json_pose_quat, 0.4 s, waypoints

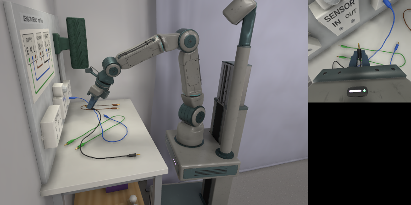R 572 21 157, 48 -18 -86, -36 -93 -1, 12. Base. Camera 412 929 507, -15 -93 -35, -99 14 3
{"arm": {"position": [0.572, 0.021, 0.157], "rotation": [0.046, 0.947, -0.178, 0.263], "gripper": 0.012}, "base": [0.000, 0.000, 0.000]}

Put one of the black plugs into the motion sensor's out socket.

{"arm": {"position": [0.605, -0.007, 0.148], "rotation": [-0.005, 0.940, 0.001, 0.342], "gripper": 0.000}}
